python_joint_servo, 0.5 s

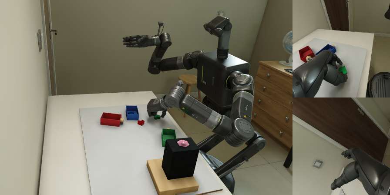R joints 65 43 -16 136 21 -96 136, 523 -254 1168, 87 49 -1, 48 -86 -14, 96, tips 15 -12 123, 21 106 124, 4 106 125, -13 107 122, -28 104 102. L joints 71 50 -47 99 100 -76 3, 491 154 895, -32 -30 -90, -68 73 0, 23, tips 15 -20 124, 15 -73 126, 6 -44 74, -10 -40 66, -21 -39 60. Torso joints 183. Base. Camera 954 1085 1484, -35 -83 -44, -93 34 10
right.servo_j([1.138, 0.755, -0.281, 2.380, 0.359, -1.678, 2.372])
right.gripper.move(0.096)
right.move_thumb(0.015, -0.012, 0.123)
right.move_index(0.021, 0.106, 0.124)
right.move_middle(0.004, 0.106, 0.125)
right.move_ring(-0.013, 0.107, 0.122)
right.move_little(-0.028, 0.104, 0.102)
left.servo_j([1.234, 0.866, -0.828, 1.726, 1.749, -1.320, 0.049])
left.gripper.move(0.023)
left.move_thumb(0.015, -0.020, 0.124)
left.move_index(0.015, -0.073, 0.126)
left.move_middle(0.006, -0.044, 0.074)
left.move_ring(-0.010, -0.040, 0.066)
left.move_little(-0.021, -0.039, 0.060)
torso.move(0.183)
base.move(0.000, 0.000, 0.000)

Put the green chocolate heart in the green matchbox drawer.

left.servo_j([1.206, 0.869, -0.833, 1.738, 1.734, -1.296, 0.042])
left.gripper.move(0.021)
left.move_thumb(0.015, -0.022, 0.124)
left.move_index(0.015, -0.071, 0.126)
left.move_middle(0.006, -0.043, 0.074)
